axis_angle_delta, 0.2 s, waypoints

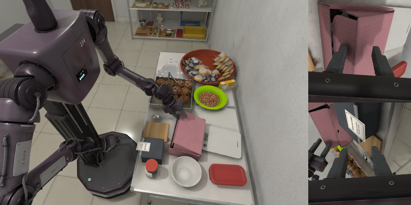R 281 -88 118, 70 50 -51, -56 -6 -83, 39. L 530 121 138, 55 -3 -84, 83 -4 55, 42. Base. Camera 539 -483 971, -17 62 -77, 97 23 -3

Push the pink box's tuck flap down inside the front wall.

right position: 0.1 0.0 0.0
left position: -0.7 0.1 -2.4; rotation: -0.04 -1.00 0.01 8.6; gripper: 4.2
base: 0.0 -0.1 0.1
